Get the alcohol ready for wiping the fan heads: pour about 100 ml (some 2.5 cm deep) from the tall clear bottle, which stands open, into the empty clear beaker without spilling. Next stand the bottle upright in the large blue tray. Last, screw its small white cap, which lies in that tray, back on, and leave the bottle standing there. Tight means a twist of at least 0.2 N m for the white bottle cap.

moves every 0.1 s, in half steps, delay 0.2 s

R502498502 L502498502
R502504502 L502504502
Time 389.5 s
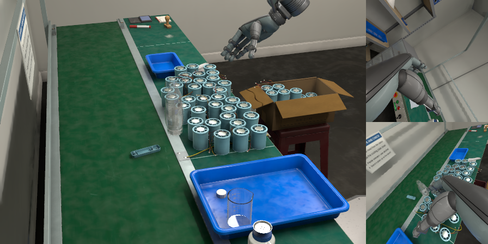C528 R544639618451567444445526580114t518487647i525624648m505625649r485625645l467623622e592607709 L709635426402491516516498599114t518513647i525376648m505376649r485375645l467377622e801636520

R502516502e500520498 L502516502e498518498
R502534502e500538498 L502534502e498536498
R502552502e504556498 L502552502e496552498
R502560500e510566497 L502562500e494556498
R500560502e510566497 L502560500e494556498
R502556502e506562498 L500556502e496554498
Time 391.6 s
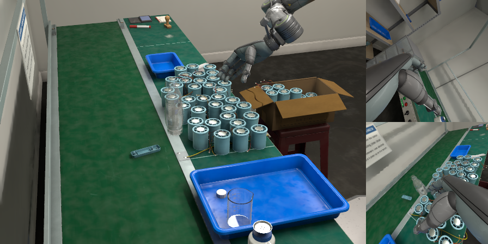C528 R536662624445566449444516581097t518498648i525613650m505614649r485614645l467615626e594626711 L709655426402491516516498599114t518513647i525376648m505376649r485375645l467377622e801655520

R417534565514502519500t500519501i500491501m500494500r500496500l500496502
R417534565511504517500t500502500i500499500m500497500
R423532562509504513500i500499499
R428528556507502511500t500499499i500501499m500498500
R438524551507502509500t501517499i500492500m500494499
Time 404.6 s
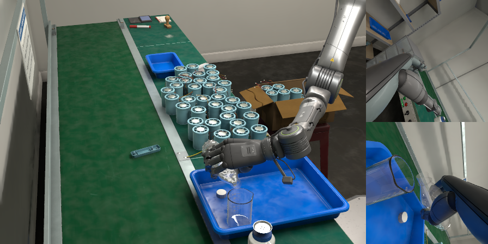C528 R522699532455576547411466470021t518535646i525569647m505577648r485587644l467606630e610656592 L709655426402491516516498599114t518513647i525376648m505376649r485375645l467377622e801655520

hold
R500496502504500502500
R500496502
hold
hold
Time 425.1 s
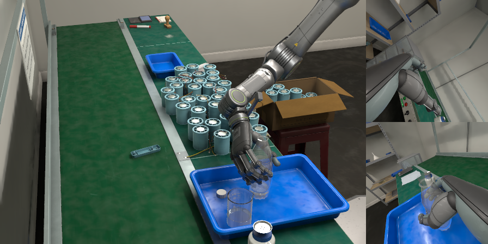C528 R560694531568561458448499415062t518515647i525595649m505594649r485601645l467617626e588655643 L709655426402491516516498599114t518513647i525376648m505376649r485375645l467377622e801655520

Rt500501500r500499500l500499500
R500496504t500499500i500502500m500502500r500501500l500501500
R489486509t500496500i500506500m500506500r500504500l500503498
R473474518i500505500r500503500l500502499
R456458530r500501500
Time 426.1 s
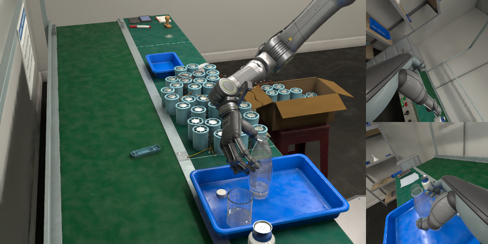C528 R547683538567562459449499414079t518507648i525604649m505604649r485605645l467621624e578646648 L709655426402491516516498599114t518513647i525376648m505376649r485375645l467377622e801655520

R454490502500470530500t500505500i500495500m500495500r500496500l500497501
R467506493501468532500t500509500i500492500m500492500r500492500l500495503
R477512490501466532500t500510500i500490500m500490500r500490500l500494503
R483512491501466532500t500509500i500495500m500495500r500495500l500494503
R487510491503466534500t500503500i500495500m500495500r500495500l500492503
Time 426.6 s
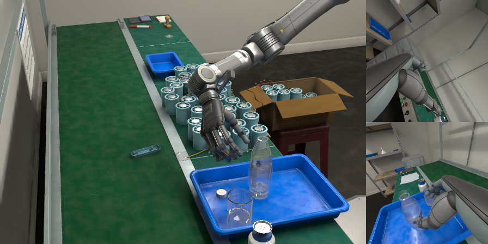C528 R537682540561574472468491406063t518515648i525595649m505596649r485597645l467614627e570639639 L709655426402491516516498599114t518513647i525376648m505376649r485375645l467377622e801655520

R489510493503468534500t500502500m500497500r500496500l500491502
R489508491503468534500t499500500i500498500m500499500l500490501
R489510491501468532500t500509499i500495499m500498499l500490500
R489508491501466534500t500501500i500499500m500499500l500500499
R489510491501466534500t501504500i500497500m500498500l500500499
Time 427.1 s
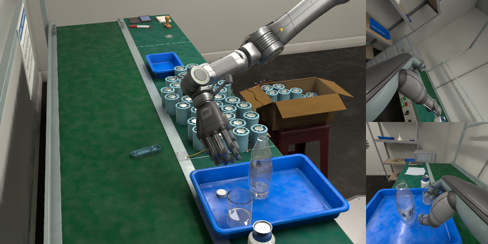C528 R533685539548586485492487401054t518519648i525591649m505592649r485592645l467600630e567635629 L709655426402491516516498599114t518513647i525376648m505376649r485375645l467377622e801655520

R489510493503466534500t500497501i500502501m500500501l500496500
R489510493503468534500t500498500i500502500
R492510495503468532500i500502500
R491510493501468532500
R492510495501468532500
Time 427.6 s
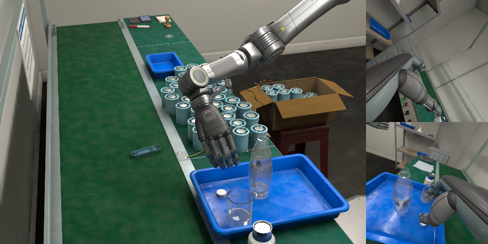C528 R530689537526596496521490403051t518521648i525590649m505591649r485591645l467594630e567633621 L709655426402491516516498599114t518513647i525376648m505376649r485375645l467377622e801655520

R492512495500468530500
R492516495500472528500
R494526496502474524500
R496544498502482520500
R498556500501488512500
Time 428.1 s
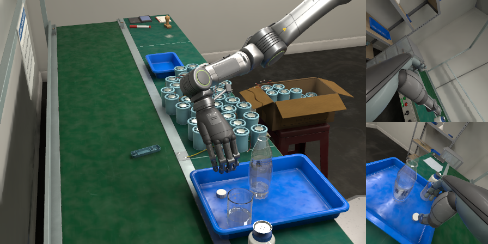C528 R527692536506600500543497410052t518521648i525590649m505591649r485591645l467594630e568633616 L709655426402491516516498599114t518513647i525376648m505376649r485375645l467377622e801655520

R500560500
R500552502500498504500
R502534502
R502516502
hold
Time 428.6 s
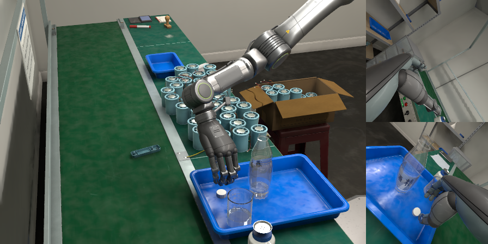C528 R526704536500600500548500412052t518521648i525590649m505591649r485591645l467594630e570634611 L709655426402491516516498599114t518513647i525376648m505376649r485375645l467377622e801655520

hold
hold
hold
hold
hold
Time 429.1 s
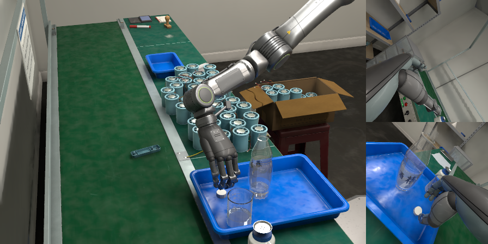C528 R526704536500600500548500412052t518521648i525590649m505591649r485591645l467594630e570634611 L709655426402491516516498599114t518513647i525376648m505376649r485375645l467377622e801655520

R504498502
hold
hold
hold
R500506502500506500500t500502500i500498500m500498500r500498500l500498500
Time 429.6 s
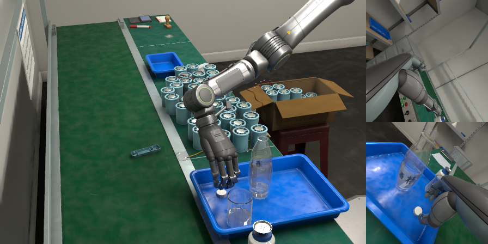C528 R526705536500600500548500412052t518521648i525590649m505591649r485591645l467594630e570634611 L709655426402491516516498599114t518513647i525376648m505376649r485375645l467377622e801655520

R498518502498512498500t500503500r500497500l500497500
R496530504498518498500t501511499i500494499m500497499
R496538504498520500500t500500501i500499500m500499500
R498544504500516500500t500498500
R500546504500512500500
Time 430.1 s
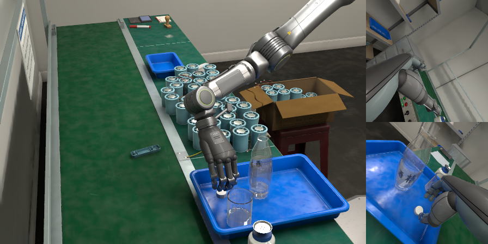C528 R525708536501600500542500409042t518527647i525586649m505588649r485589645l467591630e571635612 L709655426402491516516498599114t518513647i525376648m505376649r485375645l467377622e801655520

R500542502
R500534502
R500520502
hold
R502500502
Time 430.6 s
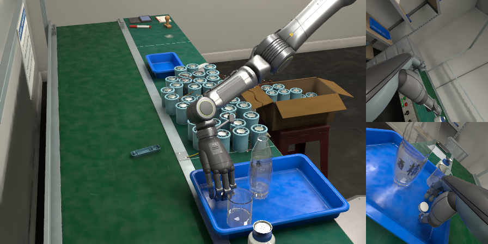C528 R525718536501600500536499407047t518523648i525588649m505588649r485589645l467591630e572635608 L709655426402491516516498599114t518513647i525376648m505376649r485375645l467377622e801655520

hold
hold
hold
R502498502
R502500502
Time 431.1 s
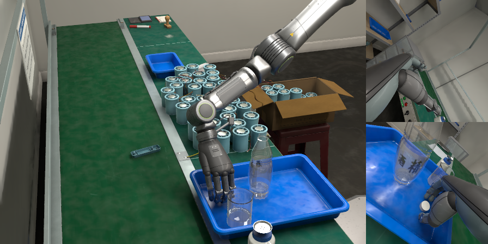C528 R525718536501600500536500407047t518523648i525588649m505588649r485589645l467591630e572635608 L709655426402491516516498599114t518513647i525376648m505376649r485375645l467377622e801655520

hold
R502500502t500501500i500498500m500498500r500498500l500498500
Rt500505500i500495500m500495500r500494500l500495500
Rm500495500l500495500
Ri500495500m500495500r500494500l500495500
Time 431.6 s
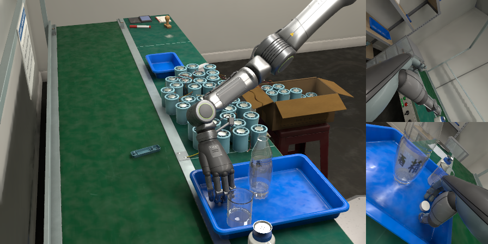C528 R525718536501600500536499407046t518523648i525587649m505587649r485587645l467590630e572635607 L709655426402491516516498599114t518513647i525376648m505376649r485375645l467377622e801655520

R504502502t500504500i500495500m500495500r500494500l500495500
Ri500495500m500495500r500494500l500495500
R504500502t500504500i500495500m500495500r500494500l500495500
Rt500505500i500495500m500495500r500494500l500495500
Rt500505500i500495500m500495500r500494500l500495500
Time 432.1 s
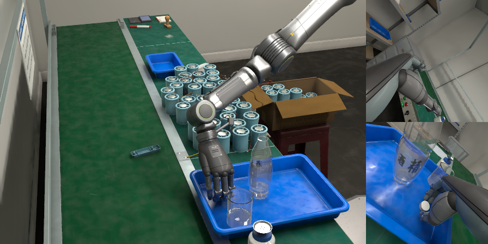C528 R525718536500600500536500407033t518527648i525579649m505579649r485577645l467581630e572635607 L709655426402491516516498599114t518513647i525376648m505376649r485375645l467377622e801655520

Rt500505500i500494500m500495500r500494500l500495500
Rt500501500i500499500m500495500r500494500l500495500
Rm500494500r500494500l500495500
Rt500506499i500496499m500499499r500498500l500495500
Rt500514497i499492498m500499498
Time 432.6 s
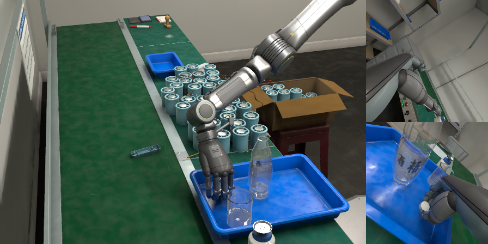C528 R525718536501600500536500407025t518530648i525574650m505571650r485567645l467572630e572635607 L709655426402491516516498599114t518513647i525376648m505376649r485375645l467377622e801655520

Rt501521495i499489497m500497498
Rt502522494i499489497m500495498
Ri499488496m500494498r500499500l500499500
hold
hold
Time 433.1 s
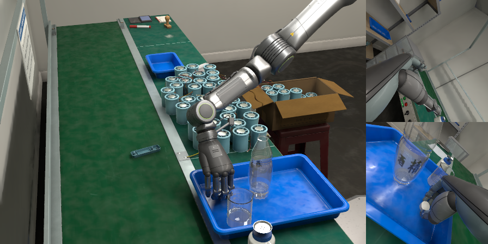C528 R525718536501600500536500407022t518533648i525574650m504572649r485566645l467569630e572635607 L709655426402491516516498599114t518513647i525376648m505376649r485375645l467377622e801655520

R502480504
R502458504
R502430504
R506410506498496500500
R513392507494488498500
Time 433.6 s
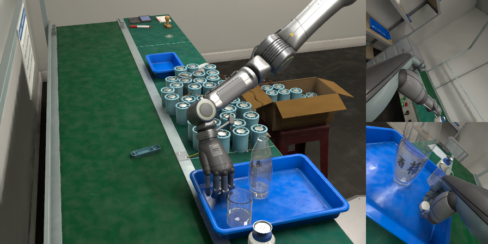C528 R525715536500600500536500407022t518533648i525574650m504572649r485565645l467568630e572636612 L709655426402491516516498599114t518513647i525376648m505376649r485375645l467377622e801655520

R523380508488478497500
R529380508484468495500
R535386509482460495500
R537392509480458496500
R539396509479456494500
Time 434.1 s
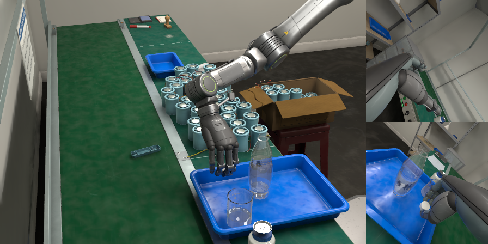C528 R529690537502600492550492414022t518533648i525574650m504572649r485565645l467568630e569635622 L709655426402491516516498599114t518513647i525376648m505376649r485375645l467377622e801655520

R537398511479456494500
R537400509479456494500
R535404509481460493500
R537414507483462493500
R539428507486466495500
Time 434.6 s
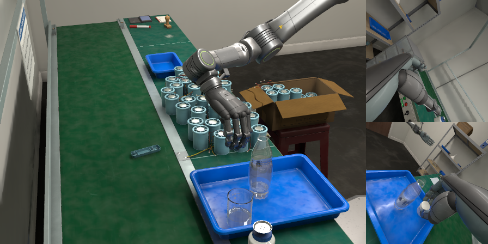C528 R536671538508598480572480433022t518533648i525574650m504572649r485565645l467568630e564630625 L709655426402491516516498599114t518513647i525376648m505376649r485375645l467377622e801655520

R544446504486470495500
R550466504488474497500
R554486504490480497500
R552498502492484497500
R546504502494488496500
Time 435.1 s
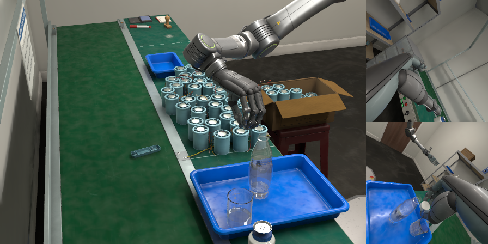C528 R545659538516595473584473453022t518533648i525574650m504572649r485565645l467568630e563629626 L709655426402491516516498599114t518513647i525376648m505376649r485375645l467377622e801655520

R530502500t501519495i500486496
hold
hold
hold
hold
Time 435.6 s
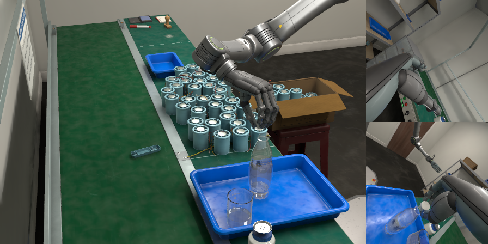C528 R553659538519594471586470460022t517533648i526573650m504572649r485565645l467568630e565632626 L709655426402491516516498599114t518513647i525376648m505376649r485375645l467377622e801655520

R502500502
R502506502
R502510502
R502514504502498500500
R502514504
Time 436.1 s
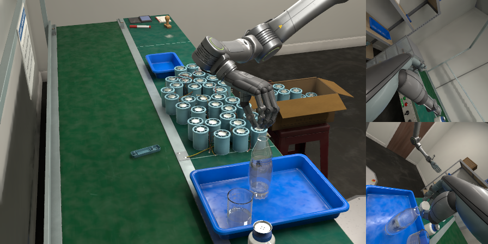C528 R553660538519594471586470460022t517533648i526573650m504572649r485565645l467568630e565632626 L709655426402491516516498599114t518513647i525376648m505376649r485375645l467377622e801655520

R502512502
R502510500500500502500
R502508500
R504504498
R506502496
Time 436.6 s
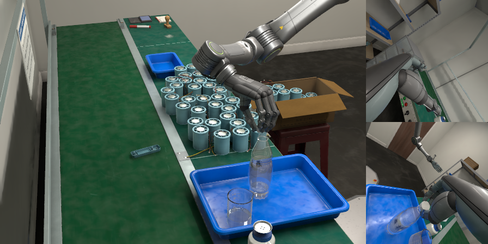C528 R553663538519594472587470460022t517533648i526573650m504572649r485565645l467568630e566633625 L709655426402491516516498599114t518513647i525376648m505376649r485375645l467377622e801655520

R507500493
R507498491
R507498491509500507500t503519495
R507498491519500513500
R509498491530500520500
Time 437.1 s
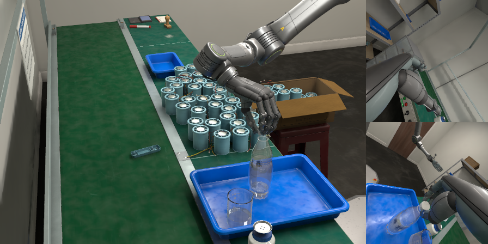C528 R554664537518595473587472460022t517533648i526573650m504572649r485565645l467568630e567634624 L709655426402491516516498599114t518513647i525376648m505376649r485375645l467377622e801655520

R509498491534500521500
R509500491534500523500
R507500493532500522500
R504502498523500516500
R500504502
